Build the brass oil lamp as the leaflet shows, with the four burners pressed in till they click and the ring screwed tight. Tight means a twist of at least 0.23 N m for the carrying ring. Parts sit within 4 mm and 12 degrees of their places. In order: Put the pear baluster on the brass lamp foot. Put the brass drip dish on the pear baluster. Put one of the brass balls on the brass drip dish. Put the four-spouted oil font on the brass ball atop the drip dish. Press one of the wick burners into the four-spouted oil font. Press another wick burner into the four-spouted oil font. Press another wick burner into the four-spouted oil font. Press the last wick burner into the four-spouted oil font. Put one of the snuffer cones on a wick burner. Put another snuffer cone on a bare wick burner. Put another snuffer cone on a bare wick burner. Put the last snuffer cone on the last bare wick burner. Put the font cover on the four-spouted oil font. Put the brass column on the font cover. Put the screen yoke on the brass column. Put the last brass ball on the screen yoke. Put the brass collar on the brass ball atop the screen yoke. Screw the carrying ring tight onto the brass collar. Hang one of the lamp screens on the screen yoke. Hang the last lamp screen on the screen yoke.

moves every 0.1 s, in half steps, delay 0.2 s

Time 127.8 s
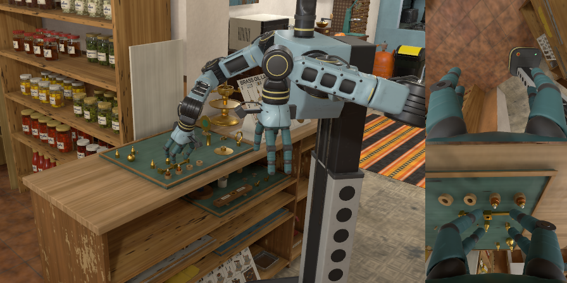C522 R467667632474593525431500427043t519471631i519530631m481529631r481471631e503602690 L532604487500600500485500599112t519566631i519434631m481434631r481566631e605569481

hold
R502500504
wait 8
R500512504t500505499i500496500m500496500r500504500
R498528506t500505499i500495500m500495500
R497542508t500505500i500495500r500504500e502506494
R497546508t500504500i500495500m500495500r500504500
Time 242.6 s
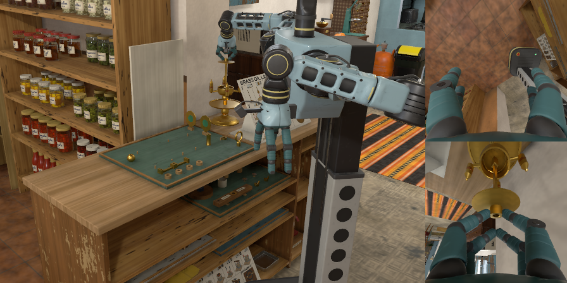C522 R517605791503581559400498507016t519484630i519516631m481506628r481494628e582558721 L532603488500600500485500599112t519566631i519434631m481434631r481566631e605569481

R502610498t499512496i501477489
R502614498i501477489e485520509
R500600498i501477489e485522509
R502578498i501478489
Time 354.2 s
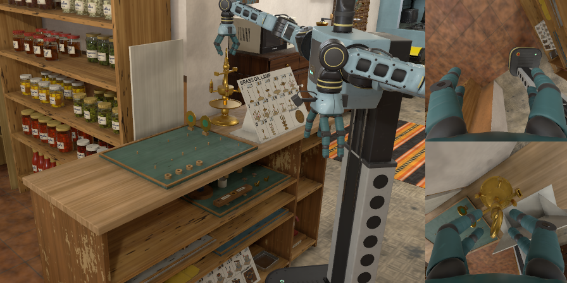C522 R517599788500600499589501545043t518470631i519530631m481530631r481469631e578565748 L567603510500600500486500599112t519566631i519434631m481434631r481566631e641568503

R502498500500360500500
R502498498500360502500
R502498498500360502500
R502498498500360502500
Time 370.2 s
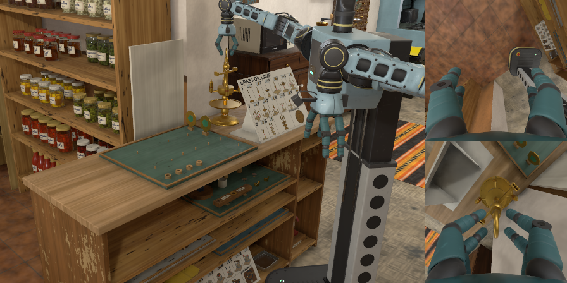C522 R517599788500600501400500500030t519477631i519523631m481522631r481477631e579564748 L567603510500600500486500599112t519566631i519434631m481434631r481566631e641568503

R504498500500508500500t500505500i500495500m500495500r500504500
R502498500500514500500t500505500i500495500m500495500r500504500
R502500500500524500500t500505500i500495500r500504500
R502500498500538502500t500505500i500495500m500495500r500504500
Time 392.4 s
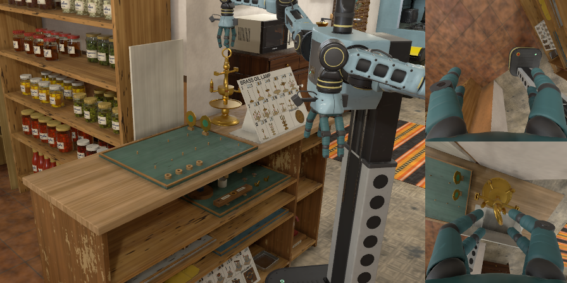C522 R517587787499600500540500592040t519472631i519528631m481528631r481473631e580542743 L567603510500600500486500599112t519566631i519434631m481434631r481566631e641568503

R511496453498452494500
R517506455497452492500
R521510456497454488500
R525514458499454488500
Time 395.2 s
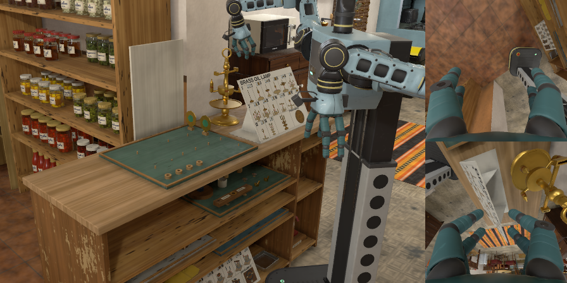C522 R538595756529594517448500586040t519472631i519528631m481528631r481473631e598533739 L567604510500600500486500599112t519566631i519434631m481434631r481566631e641568503

B501503500
B502513500
B504528499
B507541499
B509551499
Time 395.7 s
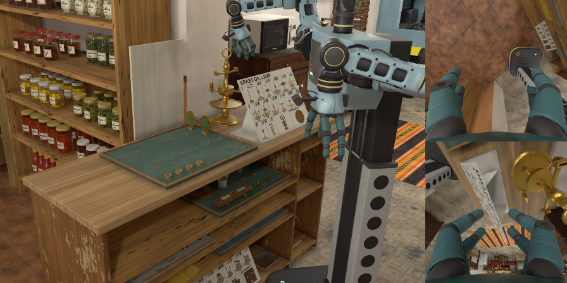C522 R538596753529594516448501586040t519472631i519528631m481528631r481473631e597533734 L567603506500600499486501599112t519566631i519434631m481434631r481566631e641568498

B509556499
B509557499
B509553499
B508545499
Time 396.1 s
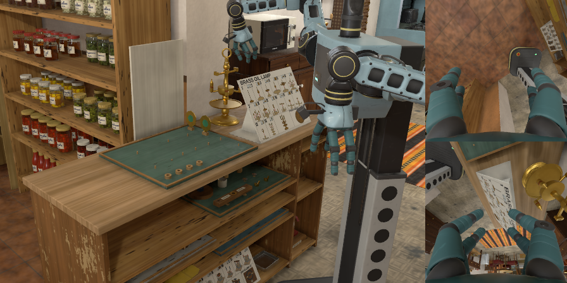C522 R537594727529594517449500586040t519472631i519528631m481528631r481473631e597533711 L566604481500600500486500599112t519566631i519434631m481434631r481566631e640568475

B505533500
B503518500
hold
hold
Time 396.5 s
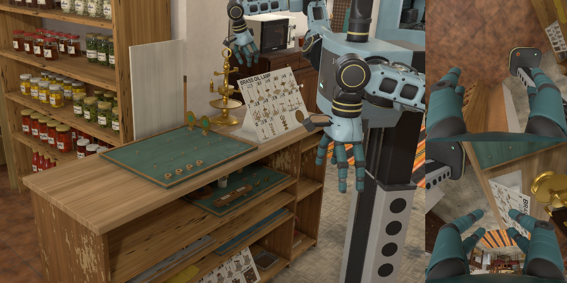C522 R537594712529594517449500586040t519472631i519528631m481528631r481473631e597533697 L566604466500600501486499599112t519566631i519434631m481434631r481566631e639568461

hold
hold
hold
hold
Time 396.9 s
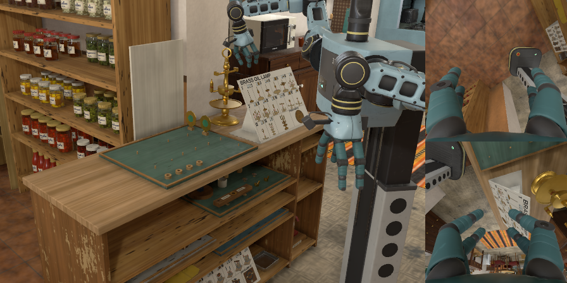C522 R537595715529594517449501586040t519472631i519528631m481528631r481473631e597533697 L566603468500600500487500599112t519566631i519434631m481434631r481566631e639568461

hold
hold
hold
R498508502498492502500t500505500i500495500m500495500r500504500
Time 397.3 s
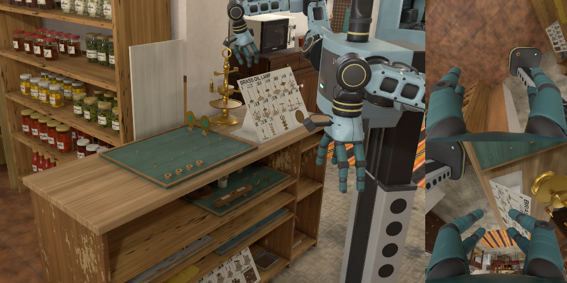C522 R537594714529594517449500586040t519472631i519528631m481528631r481473631e597533697 L566604467500600500487500599112t519566631i519434631m481434631r481566631e639568461

R496518500496484504500
R494528500494472506500m500495500r500504500
R494534502495462508500t500507498i500489497m500489497r500511497
R496536502495456508500t500501500i500499500m500499500r500501500
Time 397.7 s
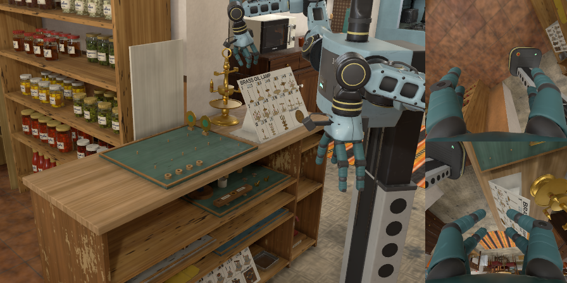C522 R537596714527595517444501583032t519476631i519524631m481525631r481476631e597534697 L566604467500600500487500599112t519566631i519434631m481434631r481566631e639568461

R500534502496452506500r500499501
R504530500498452502500
R504526500498450502500
R504524500500450500500
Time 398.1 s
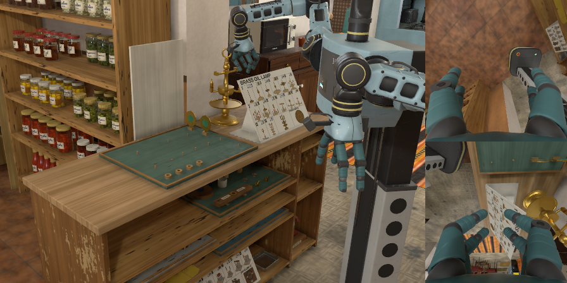C522 R536603715518596521424500565027t519478631i519522631m481522631r481478631e601536698 L566603467500600500487500599112t519566631i519434631m481434631r481566631e639568461

R504524500500450500500
R504524500504452498500
R502524500506452498500
R500524500506452498500
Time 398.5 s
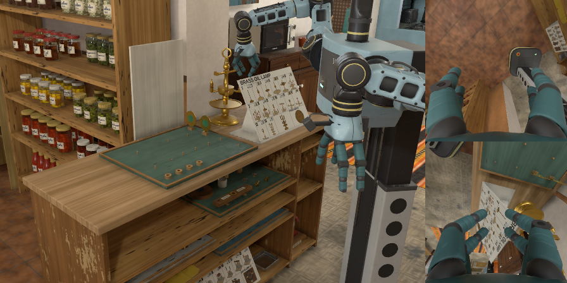C522 R536606715512596524410500545028t519478631i519522631m481523631r481478631e603536698 L566604467500600500487500599112t519566631i519434631m481434631r481566631e639568461

R498524500508450499500
R494526502508452499500
R492528503510452499500
R490532503512452499500
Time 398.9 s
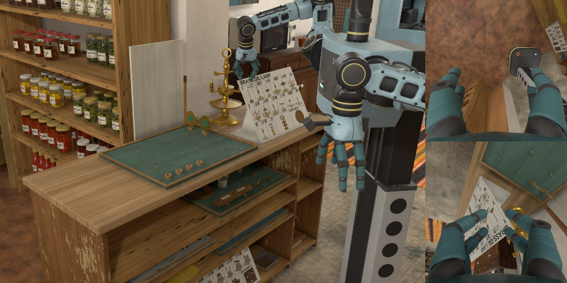C522 R536610715506595531402500519028t519478631i519522631m481523631r481478631e605537697 L566604467500600500487500599112t519566631i519434631m481434631r481566631e639568461

R486534503512452501500
R484538503514452501500
R480542503514454503500
R478548504516454505500
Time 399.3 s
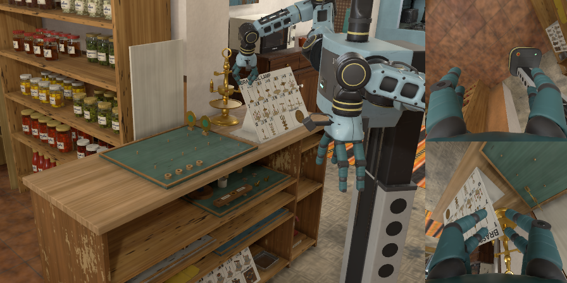C522 R533615716497593537400500492028t519478631i519522631m481523631r481478631e606537697 L566604467500600500487500599112t519566631i519434631m481434631r481566631e639568461

R474552504517454507500
R470558504519454507500
R466562506519454509500
R460570507521456511500
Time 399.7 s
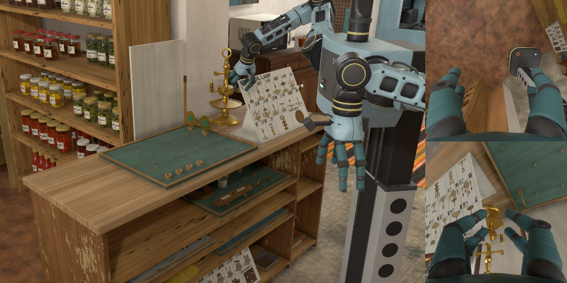C522 R529624717483588544407500464028t519478631i519522631m481523631r481478631e604538698 L566604467500600500487500599112t519566631i519434631m481434631r481566631e639568461

R456578507521456513500
R452586507521458516500
R449594510523460518500
R443602512524462522500
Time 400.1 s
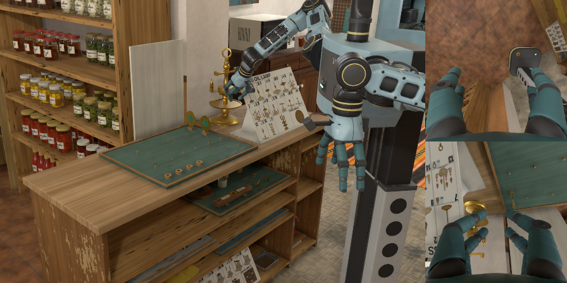C522 R521636718467582548418500443028t519478631i519522631m481523631r481478631e598543702 L566604467500600500487500599112t519566631i519434631m481434631r481566631e639568461

R439608514526466524500
R439606516526474526500
R441596518524482528500
R453572517520490525500
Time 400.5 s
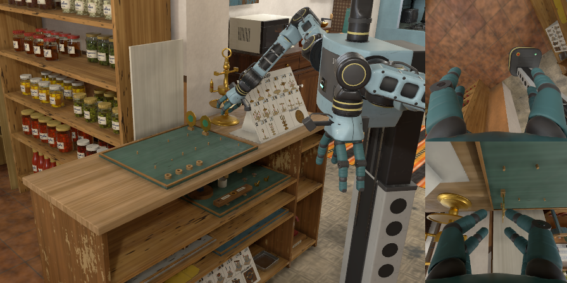C522 R511653721449570550430500428028t519478631i519522631m481523631r481478631e589558706 L566603467500600500487500599112t519566631i519434631m481434631r481566631e639568461

R467546514515494519500
R483524509
hold
hold
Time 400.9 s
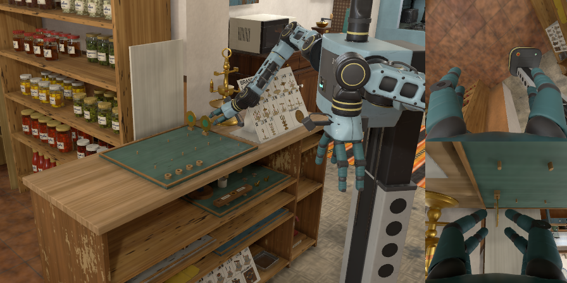C522 R505662723440560553434500425028t519478631i519522631m481523631r481478631e583567707 L565603467500600500487500599112t519566631i519434631m481434631r481566631e639568461

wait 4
R502498502
hold
hold
R502498500
hold
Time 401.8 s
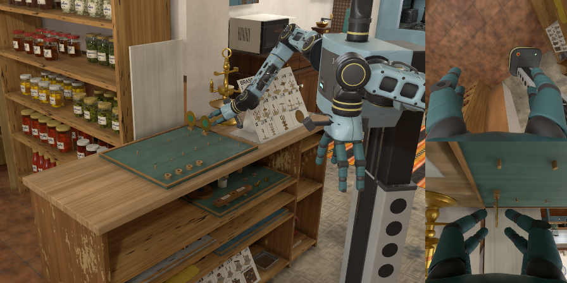C522 R504662724439558554434500425028t519478631i519522631m481523631r481478631e582569707 L566604467500600500487500599112t519566631i519434631m481434631r481566631e639568461

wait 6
R492508507500500502500t500504500i500496500m500495500r500505500
R481518513
R470528522502500502500t500504500i500496500m500495500r500505500
R464534527t500504500i500496500m500496500r500504500
R464532529t500502500m500496499r500504499
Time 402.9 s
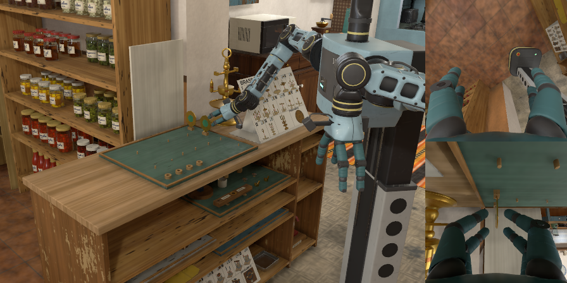C522 R503664725438557554434500425022t519481631i519519631m481519631r481481631e580572706 L566604467500600500487500599112t519566631i519434631m481434631r481566631e639568461

R470528526t500511496i500483494m500482493r500518493
R479518520t500504499i500494498m500493498r500507498
R489512513t500511496i500484493m500484493r500516493
Rt500495502i500507503m500508503r500492503
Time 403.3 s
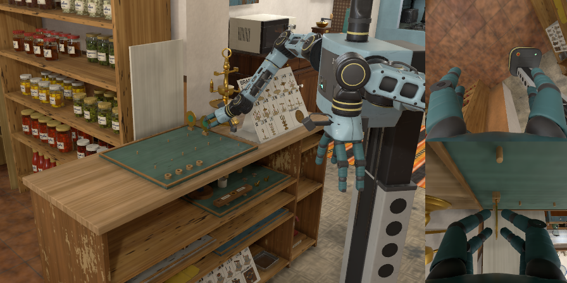C522 R497669729438557554434500425011t519486630i519513630m481512630r481488630e577576705 L565603467500600500487500599112t519566631i519434631m481434631r481566631e639568461

Ri500509504m500510504r500490504
Rt500493503i500511505m500511504r500489504
R498500502t500497501i500504501m500505501r500496501
R500498500m500500499
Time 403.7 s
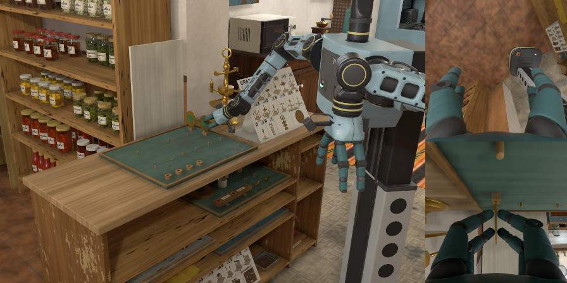C522 R496670731438557554434500425011t519486630i519514631m481514631r481486631e576578705 L566604467500600500487500599112t519566631i519434631m481434631r481566631e639568461

Ri500499499m500498499r500502499
Rt500505500i500495500m500495500r500506500
hold
Rt500505500i500495500m500496500r500505500
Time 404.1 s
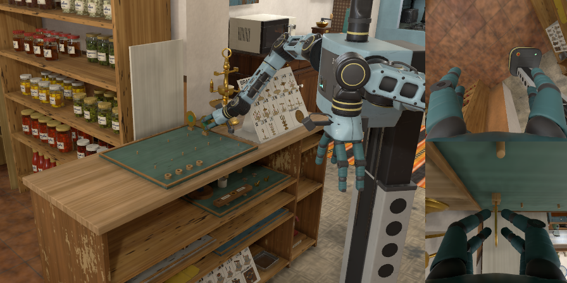C522 R495670731438557554434500425015t519484631i519516631m481516631r481484631e576578705 L566603467500600500487500599112t519566631i519434631m481434631r481566631e639568461

Rt500505500i500495500m500495500r500506500
Rt500505500i500495500m500495500r500506500
Rt500505500i500495500m500495500r500506500
Rt500501500i500499500m500499500r500502500
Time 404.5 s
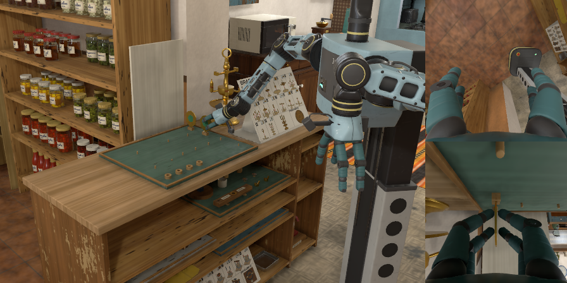C522 R495670731438557554434500425002t519491631i519510631m481510631r481491631e576578705 L566604467500600500487500599112t519566631i519434631m481434631r481566631e639568461

Rt500511494i500483491m500483491r500517490
Rt500521487i500468478m500469479r500531478
Rt500527481i500460467m500461468r500539467
R502496500i500461468
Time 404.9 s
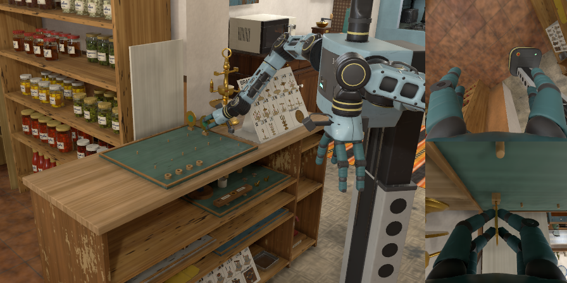C522 R496670731438557554434500425000t519494631i519508631m481508631r481494631e576578705 L566604467500600500487500599112t519566631i519434631m481434631r481566631e639568461

R502494498
R502488498t500525483
R502482498
R502472500
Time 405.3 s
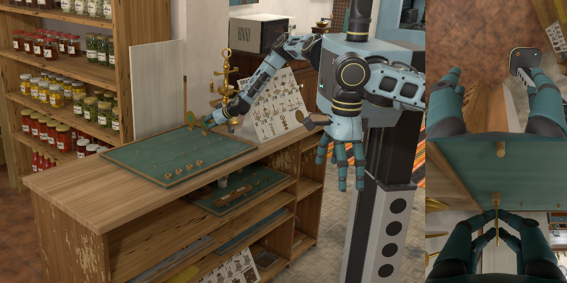C522 R495670731438557554434500425000t519495630i519507631m481507630r481495631e576578705 L565603467500600500487500599112t519566631i519434631m481434631r481566631e639568461

R504464500
R504456498
R502454500
R502458500
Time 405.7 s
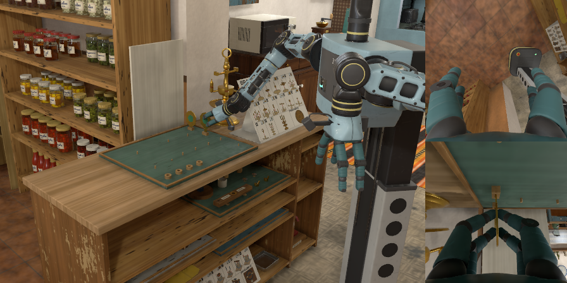C522 R496665731438557554434500425000t519495630i519507631m481507630r481495631e578574706 L565604467500600500487500599112t519566631i519434631m481434631r481566631e639568461

R500466500
R502476500
hold
hold
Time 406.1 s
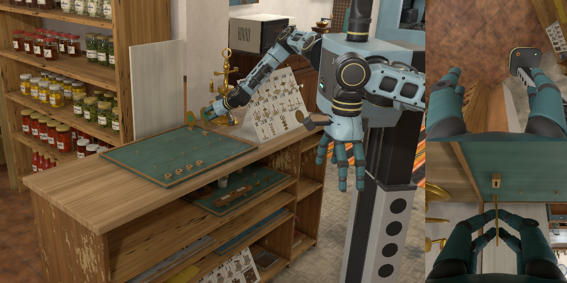C522 R495659731438557554434500425000t519495630i519507631m481507630r481495631e580571706 L566603467500600500487500599112t519566631i519434631m481434631r481566631e639568461

hold
hold
R500476500
R498448502
R494412504
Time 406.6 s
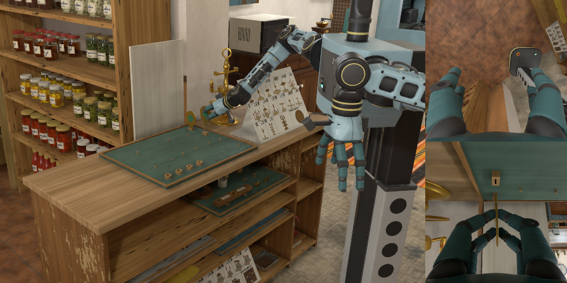C522 R496658731438557554434500425000t519495630i519507631m481507630r481495631e581570706 L565603467500600500487500599112t519566631i519434631m481434631r481566631e639568461

R492384505
R494368506e550440498
R499358510e556436494
R505356514498502502500e559436490
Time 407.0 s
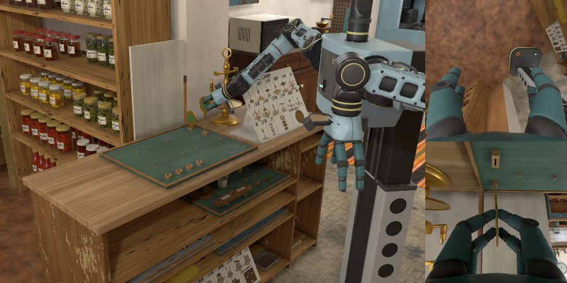C522 R494643732438557554434500425000t519495630i519507631m481507630r481495631e586562707 L566603467500600500487500599112t519566631i519434631m481434631r481566631e639568461

R513356517
R524358522
R536362525
R549366533
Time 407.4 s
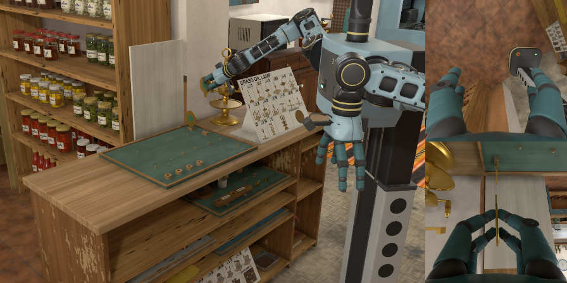C522 R495623734439557554433499426000t519495630i519507631m481507630r481495631e594554705 L566604467500600500487500599112t519566631i519434631m481434631r481566631e639568461

R561374538
R576386547e566416441
R586400554500500500500e563420433
R597416565t500524484i500461467r500537469e564440437
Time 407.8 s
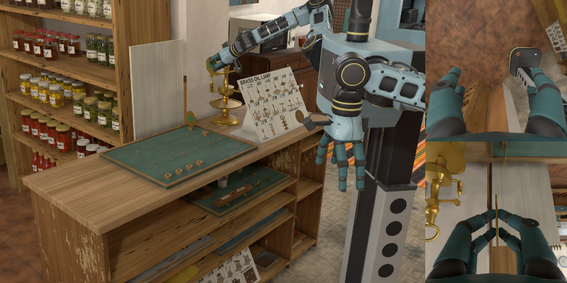C522 R505600740439557554433499426000t519495630i519507631m481507630r481495631e607537697 L566603467500600500487500599112t519566631i519434631m481434631r481566631e639568461

R602432575e562462447
R605450587500502502500e564492465
R603470597e565528485
R598492605e561560508
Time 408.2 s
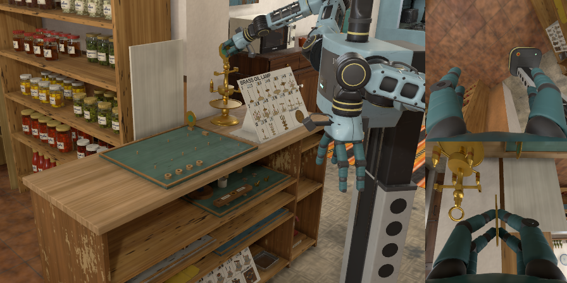C522 R520589751439557554433499426000t519495630i519507631m481507630r481495631e617529688 L566604467500600500487500599112t519566631i519434631m481434631r481566631e639568461

R588510612
R571528619
R551540623
R527550624
